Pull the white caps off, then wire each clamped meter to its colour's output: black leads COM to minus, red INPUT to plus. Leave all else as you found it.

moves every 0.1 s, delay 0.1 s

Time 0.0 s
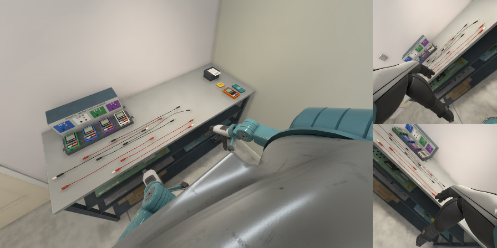C552 R543661352500600500439500580096t515488623i521606624m504606625e605587284 L471657296500600500561500420096t515512623i521394624m504394625e447613215 E462552

hold
E510497
E534489
E568478
E599469
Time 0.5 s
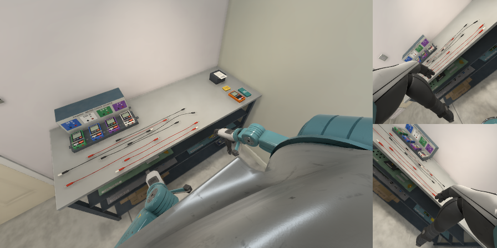C550 R557662346500600500449500586096t515488623i521606624m504606625e610588271 L479657299500600500550500414096t515512623i521394624m504394625e445613221 E469549

E618463
E620462
E605467
E574476
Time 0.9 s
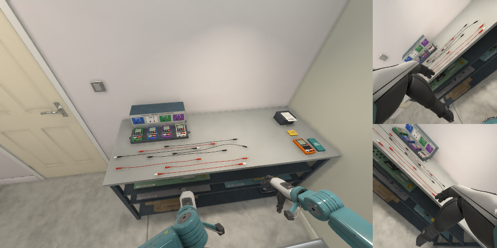C541 R604664304500600500497500600096t515488623i521606624m504606625e614590213 L513660300500600500503500400096t515512623i521394624m504394625e445616248 E498540

hold
hold
hold
hold
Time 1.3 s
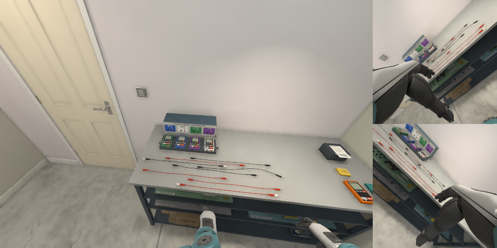C538 R613665288500600500511500599096t515488623i521606624m504606625e610591197 L522661298500600500489500401096t515512623i521394624m504394625e448617255 E506538

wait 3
Lm500501500
Li498500500m500515500
Li496500500m500547485
Li495500500m501556465
Li496500500m502544453
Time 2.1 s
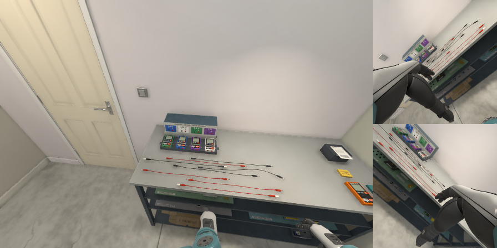C538 R613665288500600500511500599096t515488623i521606624m504606625e610591197 L522661298500600500489500401087t515512623i519395624m504425620e448617256 E506538

Lm502520462
hold
hold
hold
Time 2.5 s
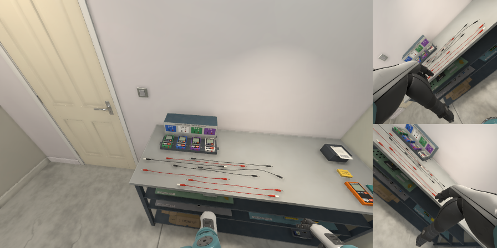C538 R613665288500600500511500599096t515488623i521606624m504606625e610591197 L522661298500600500489500401072t515512623i516395624m506456575e448617256 E506538

Rm500499500
Ri498500500m500485500
Ri496500500m500453485
Ri495500500m501444465
Ri496500500m502456453
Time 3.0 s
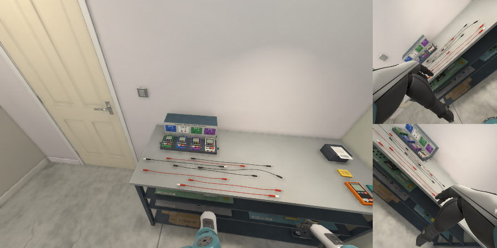C538 R613665288500600500511500599087t515488623i519605624m504575620e610591197 L522661298500600500489500401072t515512623i516395624m506457575e448617256 E506538

Rm502480462
hold
hold
hold
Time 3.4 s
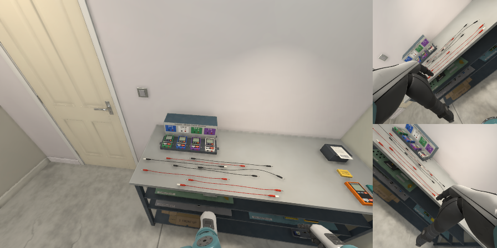C538 R613665288500600500511500599072t515488623i516605624m506544575e610591197 L522661298500600500489500401072t515512623i516395624m506457575e448617256 E506538

hold
L500499503500501500500
L500498507501502499500e496498509
L500497513501503498500e493497517
L499495518501504498500e491495523
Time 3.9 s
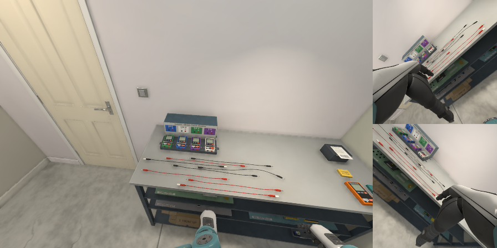C538 R613665288500600500511500599072t515488623i516605624m506543575e610591197 L522660300501600501487501401072t515512623i516395624m506457575e446616259 E506538

L498493522501505497500e488492528
L497491526501506497500e485489533
L495488530501506497500e483485538
L493485534501506497500e481480541
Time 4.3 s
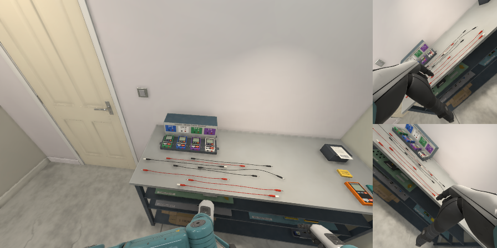C538 R613665288500600500511500599072t515488623i516605624m506543575e610591197 L521657310505600502479503402072t515512623i516395624m506457575e441612273 E506538

L490481537500506497500e479474543
L487477538499506497500e477469544
L484473539499504497500e475464543
L481469540499503496500e474458540
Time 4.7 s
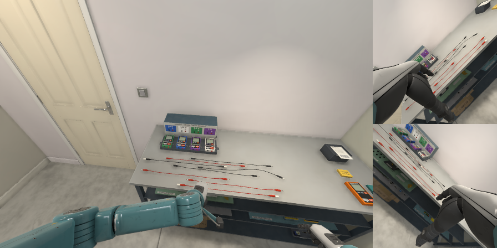C538 R613665288500600500511500599072t515488623i516605624m506543575e610591197 L517648325509600502471504404072t515512623i516395624m506457575e431599291 E506538

L479464539498502496500e473453537
L477459538497500496500e473449532
L475455535497499496500e473448526
L474451532497498495500e473447519
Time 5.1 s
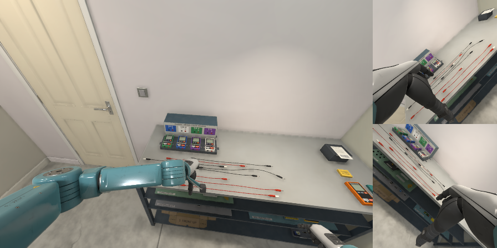C538 R613665288500600500511500599072t515488623i516605624m506543575e610591197 L508632342515599499470503405072t515512623i516395624m506457575e420578305 E506538

L475448527497496494500e473447513
L476447523497495493500e476448508
L477447519496495492500e476452502
L479448515497495491500e477456497
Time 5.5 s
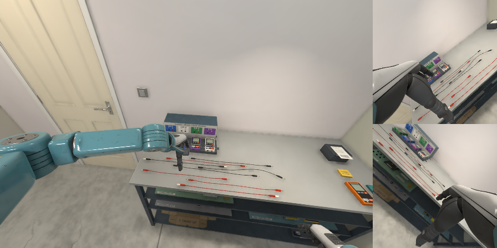C538 R613665288500600500511500599072t515488623i516605624m506543575e610591197 L499610353524597496476502403072t515512623i516395624m506457575e409556308 E506538

L481451511497494491500e480462494
L484455508497494492500e481465492
L487459505498495492500e485471492
L489465503499496492500e486477490
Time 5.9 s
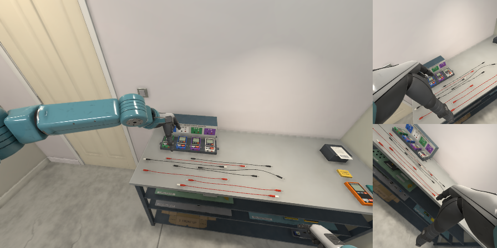C538 R613666288500600500511500599072t515488623i516605624m506543575e610591197 L491590357537593494484500401072t515512623i516395624m506457575e401542306 E506538

L491471502499497494500e488482491
L494480501499498496500e493487494
L497486501499499497500
L499494500
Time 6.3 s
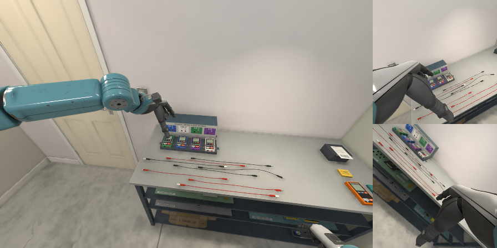C538 R613665288500600500511500599072t515488623i516605624m506543575e610591197 L489578358545589495488500401072t515512623i516395624m506457575e398536303 E506538

hold
L500500500
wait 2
R499500501
R497499503500500501500
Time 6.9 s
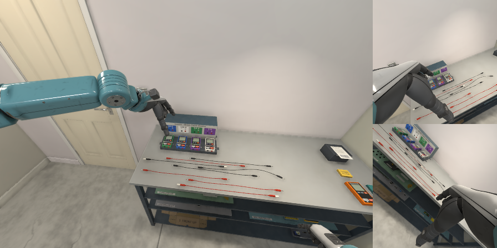C538 R613665289500600500511500599072t515488623i516605624m506543575e610591197 L488578358546589494488500401072t515512623i516395624m506457575e398536303 E506538

R494498507501500502500
R490497512502500503500
R485496517503500505500e501505511
R481493522503500506500e503505514
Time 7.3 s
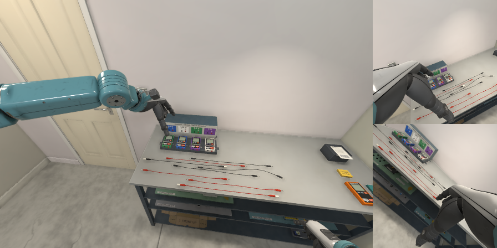C538 R608664293495600503511498599072t515488623i516605624m506543575e610593200 L488578358546589494488500401072t515512623i516395624m506457575e398536303 E506538

R477491526503499507500e503506517
R473489529504499509500e502508520
R469486532505499510500e502507523
R466482535505499510500e502507526
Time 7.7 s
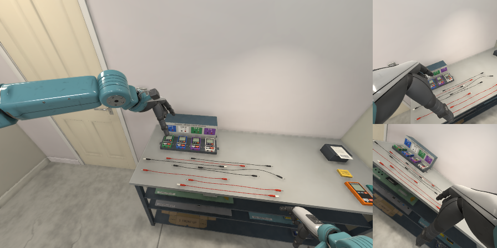C538 R597659306484598508511494599072t515488623i516605624m506543575e611596208 L488578358545589494488500401072t515512623i516395624m506457575e398536303 E506538

R463479537504498511500e502506530
R461476537504497512500e503505532
R460472536504496512500e503503534
R459469535504496511500e503500536
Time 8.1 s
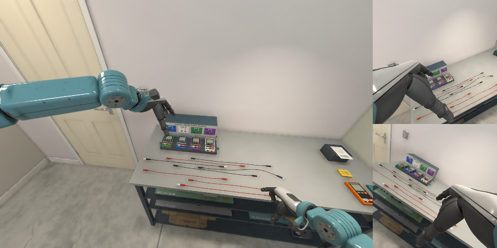C538 R580649322468594513508489599072t515488623i516605624m506543575e612599222 L488578358545589494488500401072t515512623i516395624m506457575e398536303 E506538

R458466534503496511500e504497538
R458464531503495510500e504495540
R459462528502494510500e504492540
R461461525501494509500e504488540
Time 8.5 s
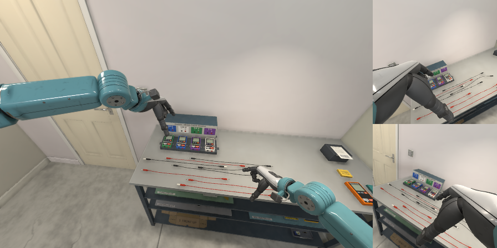C538 R562634335453587513503486599072t515488623i516605624m506543575e614596238 L488578358545589494488500401072t515512623i516395624m506457575e398536303 E506538

R463460522500495508500e504484540
R465461519500495506500e504480539
R468462515499495505500e503477537
R472463512499495503500e503474535
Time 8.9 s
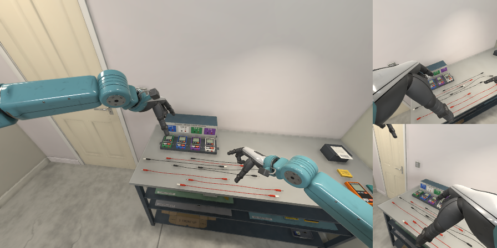C538 R547617344445583509497487599072t515488623i516605624m506543575e615589255 L488578358545589494488500401072t515512623i516395624m506457575e398536303 E506538

R476465510498496502500e504471533
R480467508498497501500e504469530
R484469506497498500500e504467526
R488472505497500499500e503466523
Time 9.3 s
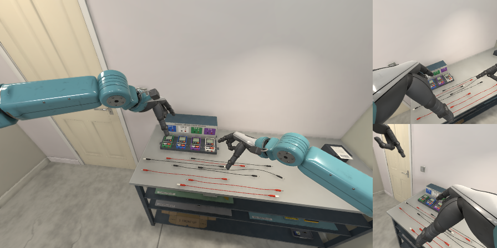C538 R538603347443582504492490599072t515488623i516605624m506543575e617576268 L488578358545589494488500401072t515512623i516395624m506457575e398536303 E506538

R492474505497501498500e503465520
R496475504497501498500e503466516
R499477504497502497500e502465514
R502479503497503497500e503465510
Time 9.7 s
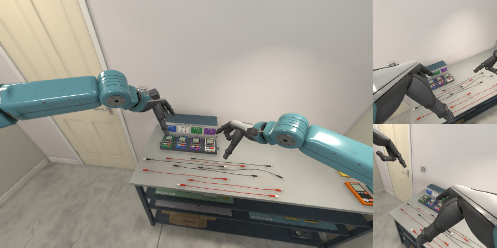C538 R536593349446584501494495600072t515488623i516605624m506543575e618561275 L488578358546589494488500401072t515512623i516395624m506457575e398536303 E506538

R504480503498504497500e502469507
R506482503498505497500e501472505
R507483503498505497500e502471503
R508485503498505497500e500473503
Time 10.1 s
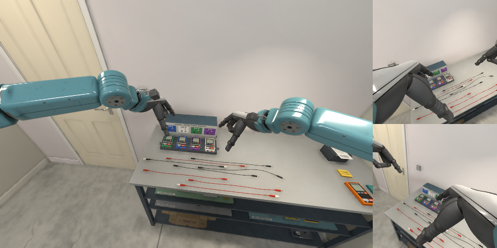C538 R538585350450587502501498600072t515488623i516605624m506543575e619548278 L488578358546589494488500401072t515512623i516395624m506457575e398536303 E506538

R508486503499505498500e501476501
R508487502499505498500e501481499
R508490501499504498500e500483499
R506491502499504499500e499485500
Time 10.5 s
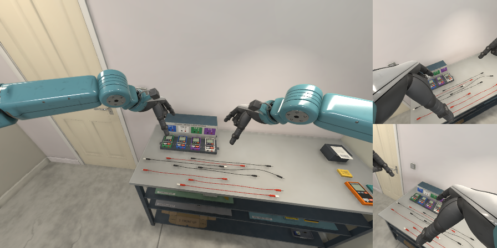C538 R542580351453588504508500600072t515488623i516605624m506543575e619539277 L488578358546589494488500401072t515512623i516395624m506457575e398536303 E506538

R505493501499503499500e500490499
R504494501500502499500e500492499
Re500493499
R501499500
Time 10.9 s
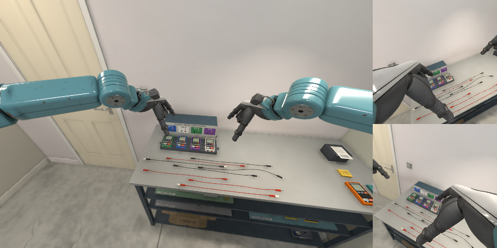C538 R543578351454589505511500599072t515488623i516605624m506543575e619535277 L488578358546589494488500401072t515512623i516395624m506457575e398536303 E506538

hold
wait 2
R500501500 L500501500
R500504500e500510501 L500504500e499508500
R500507500e500518501 L500507500e500515501
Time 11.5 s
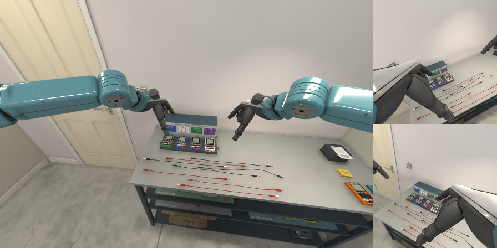C538 R543578351454589505511500599072t515488623i516605624m506543575e619536277 L488578358546589494488500401072t515512623i516395624m506457575e398537303 E506538

R500511500e500521501 L500511501e500521501
R500514501e500522501 L500514501e500524501
R500516501e500525501 L500516500e500525500
R500520500e500529501 L500519500e499527500
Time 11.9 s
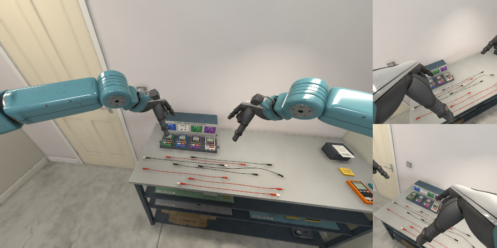C538 R543578351454589505511500599072t515488623i516605624m506543575e619540277 L488578358546589494488500401072t515512623i516395624m506457575e398540303 E506538

R500523499e500531501 L500523500e500531500
R500525500e500532501 L500525500e500533501
R500528501e500534501 L500528500e500534500
R500525500e500529501 L500525500e500529500
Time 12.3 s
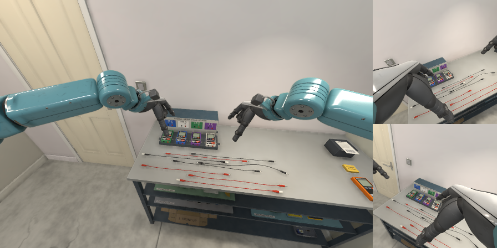C538 R543579351454589505511500599072t515488623i516605624m506543575e619544277 L488579357546589494488500401072t515512623i516395624m506457575e398544303 E506538

R500521500e500525501 L500522500e500525500
R500520500e500524501 L500520500e500524500
R500518500e500521501 L500517500e500521501
R500520500e500523501 L500520500e500523501
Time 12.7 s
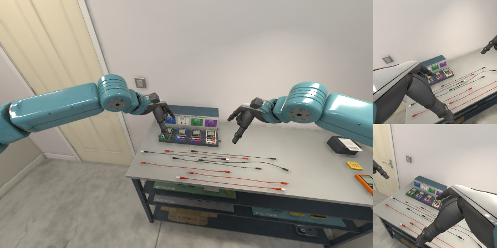C538 R543580351454589505511500599072t515488623i516605624m506543575e619547277 L488580357546589495488500401072t515512623i516395624m506457575e398547303 E506538

R500521500e500525501 L500521500e500525501
R500520500e500525501 L500520500e500525501
R500520500e500524501 L500520500e500525501
R500521500e500524501 L500521500e500525501
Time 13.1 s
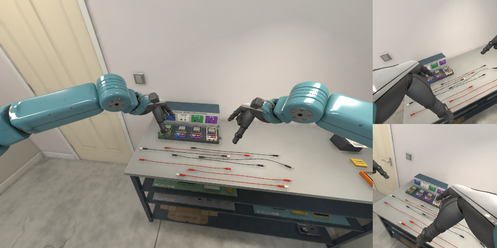C538 R543580350454589505511500599072t515488623i516605624m506543575e619548277 L488580356546589495488500401072t515512623i516395624m506457575e398548302 E506538

R500521500e500524502 L500521500e500523501
R500520500e500524502 L501520500e500523502
R500522500e500526502 L500522500e500526502
R500523500e500528502 L500523500e500528502
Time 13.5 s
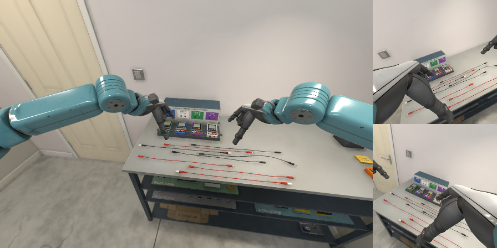C538 R543579349454589505511500599072t515488623i516605624m506543575e619549276 L488579355546589494488500401072t515512623i516395624m506457575e397550302 E506538

R500524500e500529502 L500524500e500529502
R500525500e500528502 L500524501e500529502
R500523500e500526502 L500523501e500527502
R500521500e500525503 L500521500e500525502
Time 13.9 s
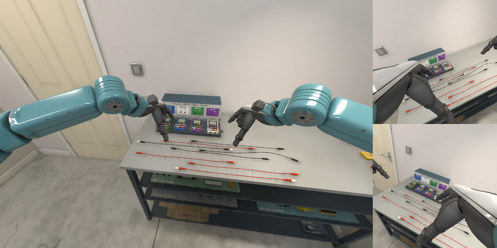C538 R543580347454589505511500599072t515488623i516605624m506543575e619552275 L488580354546589494488500401072t515512623i516395624m506457575e397552301 E506538

R500522500e500526503 L500522500e500525502
R500522500e500526503 L500522500e500526502
R500521501e500524503 L500521500e500525502
R500520500e500523503 L500520500e500524502
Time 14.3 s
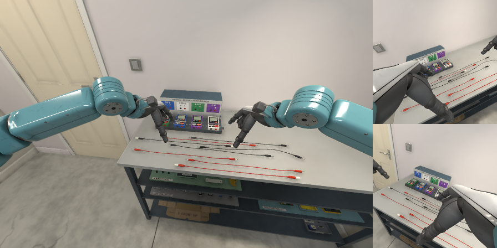C538 R543580346454589505511500599072t515488623i516605624m506543575e619553275 L488580352546589494488500401072t515512623i516395624m506457575e397554300 E506538

R500519500e500523503 L500520500e500523502
R500519500e500523503 L500520500e500522503
R500521500e500524503 L500521500e500524503
R500520500499501500500e501524503 L500519500e500524503
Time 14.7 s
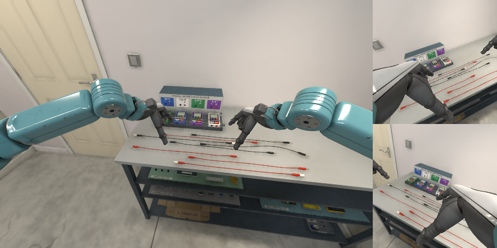C538 R543580343454589505511500599072t515488623i516605624m506543575e619555274 L487580350545589495488500401072t515512623i516395624m506457575e397555299 E506538

R500520500e500524503 L500520500e500524503
R500519500500500500500e501523503 L500519500e500523503
R500519500e501523503 L500519500e500524503
R500520500e501524503 L500519500e500524504
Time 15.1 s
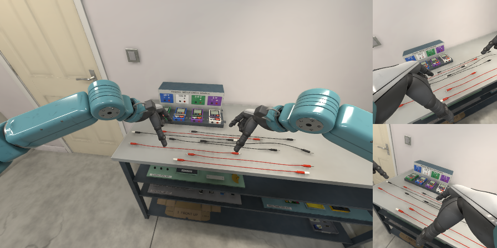C538 R542580341454589505512500599072t515488623i516605624m506543575e620556272 L487580348546589495488500401072t515512623i516395624m506457575e396557298 E506538

R500521500e501525504 L500521500e500525504
R500522500e501527504 L500522501e500526504
R500522500e501527504 L500522500e500527504
R500521500e500527504 L500522500e500527504
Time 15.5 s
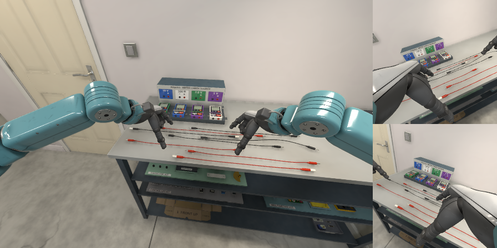C538 R542580338454589505512500599072t515488623i516605624m506543575e620558271 L487579345546589494488500401072t515512623i516395624m506457575e396558297 E506538

R500520500e500526504 L500520500e500527504
R500519500e500526504 L500519500e501526504
R500518500e500525505 L500517499e501525505
R500515500e500524506 L500515499e501524506
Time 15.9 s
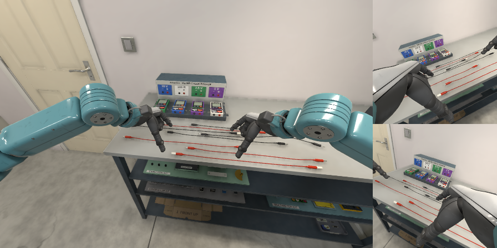C538 R542579335454589505512500599072t515488623i516605624m506543575e619561270 L486579341546589495488500401072t515512623i516395624m506457575e396561295 E506538

R500511500e500520506 L501511500e501520505
R500506500e499514504 L500507500e502514503
R499503499e499509502 Le501509501
Re499505500
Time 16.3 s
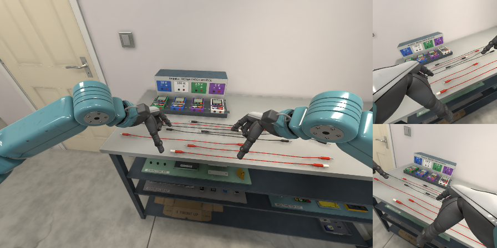C538 R541577332454589505512500599072t515488623i516605624m506543575e619562269 L486577339546589495488500401072t515512623i516395624m506457575e396562295 E506538

hold
hold
hold
hold
R500503500e499507501 L501503500e502509501
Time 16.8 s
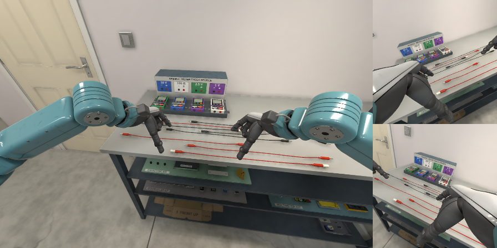C538 R541577333454589505512500599072t515488623i516605624m506543575e619562269 L486577339546589495488500401072t515512623i516395624m506457575e396562295 E506538

R500510501e495523503 L501510500e506525502
R500519501e492538505 L500520501e509539503
R500524501e491544506 L500524502e510544504
R500523500e492542507 L500522501e510542505
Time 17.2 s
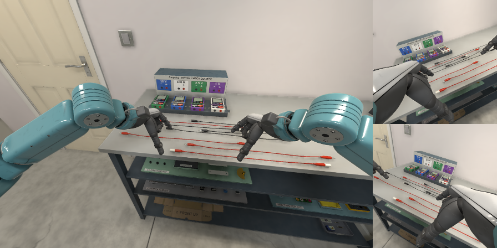C538 R541578331454589505512501599072t515488623i516605624m506543575e616571269 L486578337546589494488500401072t515512623i516395624m506457575e400571294 E506538

R500516499e492536508 L500516499e510536506
Re492525506 Le509525504
hold
hold
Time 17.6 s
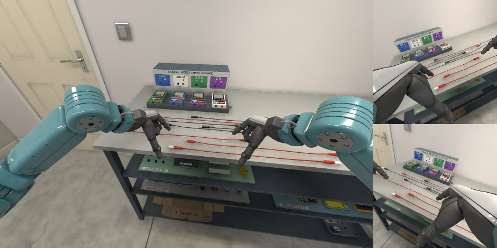C538 R541576327454589505512500599072t515488623i516605624m506543575e612574268 L486576334546589495488500401072t515512623i516395624m506457575e403575292 E506538

L500501499500500500500
hold
R499502500t500501501i500494502 L501502501t500499501i500506502
R490512501t500507501i500488501 L510512499t500493501i500512501
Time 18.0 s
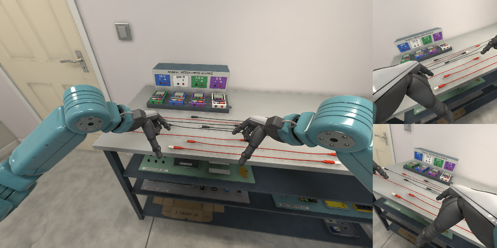C538 R541577328454589505512500599072t515488623i516605624m506543575e612575268 L486577334546589495488500401072t515512623i516395624m506457575e403575292 E506538

R479525502t500511501i500484499 L520525498t500489501i500516499
R482523503t500513501i500488497 L518522499t500487501i500512497
R492510501t500511500i500490489 L508510500t500489500i500510489
R499501500501500500500i500489484 Li500511484
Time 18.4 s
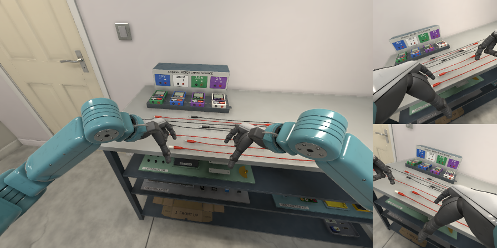C538 R535584328454589505512501599051t515500626i516588623m506543575e608579269 L492584333546589495488500401051t515500626i516412623m506457575e407579292 E506538

R500500499t500502498i501489486 L500500499t500498498i501511486
R500501500t500505494i501490492 Lt500495494i501510492
Rt500510487i501490498 Lt500490487i501510498
Rt500511483i501489499 Lt500489483i501511499
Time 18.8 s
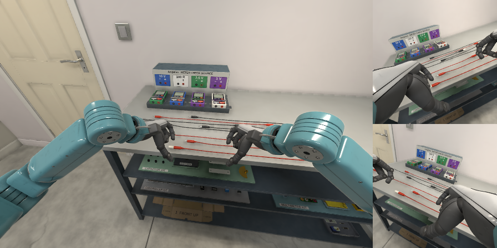C538 R535584328454589506512500599037t516507622i517574608m506543575e609579269 L492584333546589495488500401037t516493622i517426608m506457575e407580292 E506538

Rt500510487i500495500 Lt500490487i500505500
Rt501509493i501496500 Lt501491493i501504500
Rt501509497i500498500 Lt501491497i500502500
Rt501510499i500499500 Lt501490499i500501500
